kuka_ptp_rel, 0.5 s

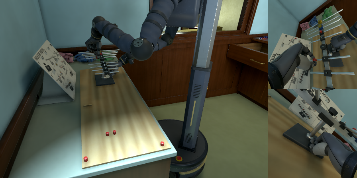R joints 16 -3 -55 67 -12 -23 28, 474 166 790, 26 24 -93, 71 60 36, 0, tips 34 68 98, 20 42 63, 5 40 64, -10 37 58, -22 37 54. L joints 5 48 -8 116 53 -69 -4, 468 289 983, -1 0 -100, -87 49 1, 2, tips 16 -34 124, 16 -58 125, 7 -45 63, -11 -42 56, -22 -42 51. Torso joints 825. Base. Camera -166 1140 1298, 37 -80 -46, -91 -42 -1

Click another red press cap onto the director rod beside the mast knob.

R: PTP_REL {A1 -0.01, A2 -0.01, A3 -0.01, A4 0.07, A5 -0.02, A6 -0.08, A7 -0.01}
L: PTP_REL {A1 14.71, A2 -13.83, A3 -14.73, A4 -4.78, A5 -13.57, A6 -6.35, A7 7.96}
L: GRIP(0.0)
